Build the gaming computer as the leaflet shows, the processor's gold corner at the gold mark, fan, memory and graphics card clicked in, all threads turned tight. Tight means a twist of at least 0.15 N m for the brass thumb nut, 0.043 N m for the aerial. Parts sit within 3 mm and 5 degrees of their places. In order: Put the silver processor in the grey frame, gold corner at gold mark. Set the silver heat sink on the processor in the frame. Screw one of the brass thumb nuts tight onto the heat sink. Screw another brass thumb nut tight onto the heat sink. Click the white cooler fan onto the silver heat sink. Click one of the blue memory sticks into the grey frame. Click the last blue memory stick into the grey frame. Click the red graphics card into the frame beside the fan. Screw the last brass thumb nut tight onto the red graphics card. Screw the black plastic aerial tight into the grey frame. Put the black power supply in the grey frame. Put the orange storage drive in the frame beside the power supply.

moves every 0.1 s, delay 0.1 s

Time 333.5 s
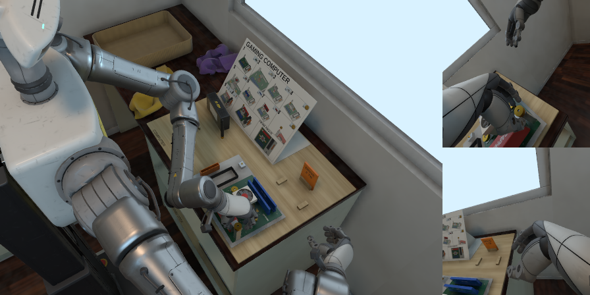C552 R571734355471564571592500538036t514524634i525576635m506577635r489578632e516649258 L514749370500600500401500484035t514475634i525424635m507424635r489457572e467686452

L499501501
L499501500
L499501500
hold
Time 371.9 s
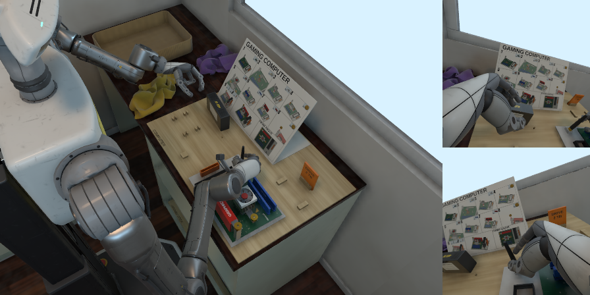C552 R521754437479562576596500527006t516535635i517566635m507547580r489543571e478726309 L476733502551564443425500434033t515474634i525425635m507425635r489457571e350672509

R514499511i499500500
R503500512i500501501
R496499512
R494499515501499500500
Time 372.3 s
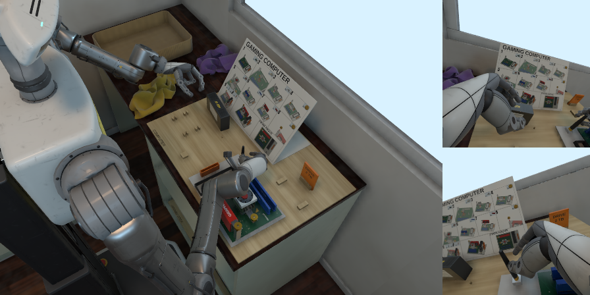C552 R525754440479562576596500527007t516533635i517566636m507547580r489543571e482725312 L476733502551564442425500434033t515474634i525425635m507425635r489457571e350672509

R491499512501494500500
R489499506501489500500
R492499500500486500500
R498499495500485500500
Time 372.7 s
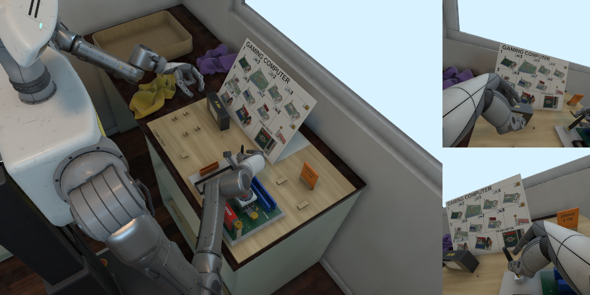C552 R521754442469562572592500540006t516534635i517566636m507547580r489543571e491722311 L476733503551564442425500434033t515474634i525425635m507425635r489457571e350672509

R502499492500485500500
R502499494500487500500
R502499496
hold
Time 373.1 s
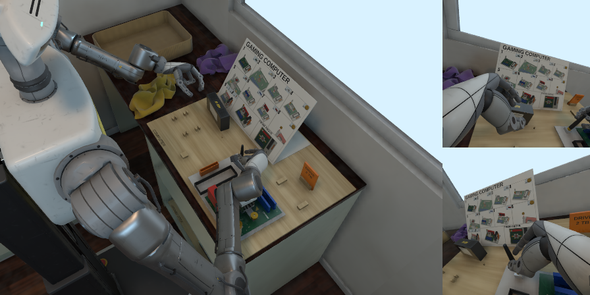C552 R522754441457562566584500555006t516535635i517566636m507547580r489543571e504713308 L476733502551564442425500434033t515474634i525425635m507425635r489457571e349672509

R499499499500499501500
hold
hold
hold
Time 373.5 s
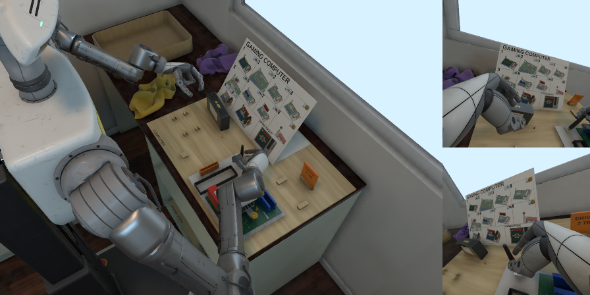C552 R522754441456561566583500555006t516535635i517566636m507547580r489543571e505712307 L476733502551564442425500434033t515474634i525425635m507425635r489457571e349672509

R497499503
R494498507500500499500
R495498506
R498499501
